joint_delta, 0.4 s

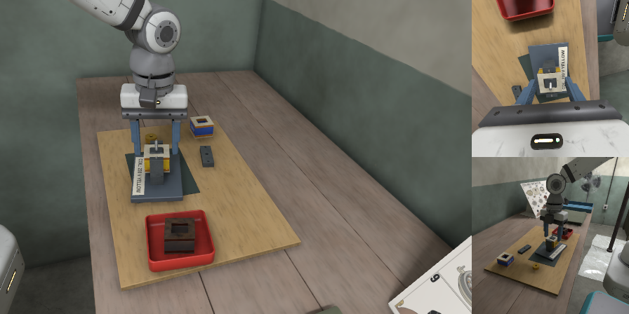R joints -35 11 113 0 55 -56, 422 254 930, 0 1 -100, -100 -1 0, 59. Torso joints 378. Camera 438 -328 1305, 20 81 -56, 98 -17 10

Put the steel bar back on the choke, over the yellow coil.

R500524400499581501493
